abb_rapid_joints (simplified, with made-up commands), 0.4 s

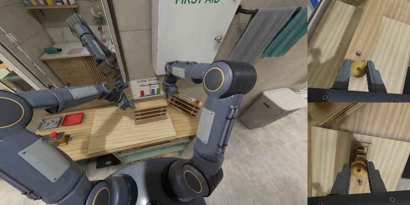R joints -18 31 -19 86 -12 66 -98, 510 -214 223, 0 0 -100, -97 -25 0, 27. L joints -8 29 5 101 14 39 107, 489 32 221, 15 -55 -82, -96 -27 0, 25. Torso joints 513. Base. Camera 49 -16 743, 63 -13 -76, -20 -98 0
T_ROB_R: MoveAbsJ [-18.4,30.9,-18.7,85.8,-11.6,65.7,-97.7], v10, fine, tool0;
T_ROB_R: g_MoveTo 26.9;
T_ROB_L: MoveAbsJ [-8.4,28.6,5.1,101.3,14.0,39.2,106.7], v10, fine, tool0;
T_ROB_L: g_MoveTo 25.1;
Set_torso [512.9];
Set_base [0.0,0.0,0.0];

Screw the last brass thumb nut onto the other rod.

T_ROB_R: MoveAbsJ [-19.2,31.3,-18.2,86.4,-11.7,65.0,-96.9], v30, fine, tool0;
T_ROB_R: g_MoveTo 18.3;
T_ROB_L: g_MoveTo 17.3;
